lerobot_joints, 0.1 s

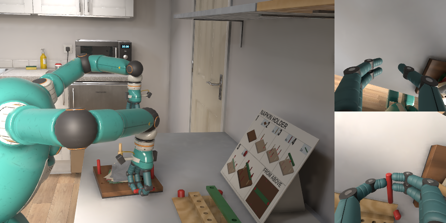R joints 107 90 -77 121 103 -82 -54, 427 -268 61, -8 5 -100, -33 94 8, 8, tips 0 -15 129, 12 10 130, -12 10 130. L joints 128 90 -88 112 -72 89 -26, 471 290 145, -1 0 -100, 26 -97 0, 34, tips 0 26 146, 12 -25 147, -12 -25 146. Torso joints 360. Base. Camera 295 -1336 559, 19 96 -22, 98 -19 3
{"right_j1.pos": 106.9, "right_j2.pos": 89.6, "right_j3.pos": -76.8, "right_j4.pos": 120.9, "right_j5.pos": 102.9, "right_j6.pos": -82.0, "right_j7.pos": -54.4, "right_grip.pos": 6, "right_thumb_x.pos": 0.0, "right_thumb_y.pos": -14.5, "right_thumb_z.pos": 129.1, "right_index_x.pos": 11.5, "right_index_y.pos": 10.4, "right_index_z.pos": 130.1, "right_middle_x.pos": -11.5, "right_middle_y.pos": 10.5, "right_middle_z.pos": 130.2, "left_j1.pos": 128.1, "left_j2.pos": 89.6, "left_j3.pos": -88.4, "left_j4.pos": 112.0, "left_j5.pos": -72.3, "left_j6.pos": 88.5, "left_j7.pos": -25.9, "left_grip.pos": 27, "left_thumb_x.pos": 0.0, "left_thumb_y.pos": 26.0, "left_thumb_z.pos": 145.5, "left_index_x.pos": 11.5, "left_index_y.pos": -24.9, "left_index_z.pos": 146.7, "left_middle_x.pos": -11.5, "left_middle_y.pos": -25.0, "left_middle_z.pos": 146.3, "t1.pos": 359.8, "forward.pos": 0.0, "left.pos": 0.0, "turn_left.pos": 0.0}

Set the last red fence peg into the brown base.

{"right_j1.pos": 106.9, "right_j2.pos": 89.4, "right_j3.pos": -75.9, "right_j4.pos": 116.1, "right_j5.pos": 110.4, "right_j6.pos": -83.8, "right_j7.pos": -54.0, "right_grip.pos": 0, "right_thumb_x.pos": 0.0, "right_thumb_y.pos": -12.3, "right_thumb_z.pos": 127.4, "right_index_x.pos": 11.5, "right_index_y.pos": 8.2, "right_index_z.pos": 129.2, "right_middle_x.pos": -11.5, "right_middle_y.pos": 8.7, "right_middle_z.pos": 129.2, "left_j1.pos": 128.0, "left_j2.pos": 89.7, "left_j3.pos": -88.4, "left_j4.pos": 112.0, "left_j5.pos": -72.4, "left_j6.pos": 88.5, "left_j7.pos": -25.9, "left_grip.pos": 27, "left_thumb_x.pos": 0.0, "left_thumb_y.pos": 26.3, "left_thumb_z.pos": 145.3, "left_index_x.pos": 11.5, "left_index_y.pos": -24.7, "left_index_z.pos": 146.8, "left_middle_x.pos": -11.5, "left_middle_y.pos": -25.2, "left_middle_z.pos": 146.2, "t1.pos": 359.7, "forward.pos": 0.0, "left.pos": 0.0, "turn_left.pos": 0.0}
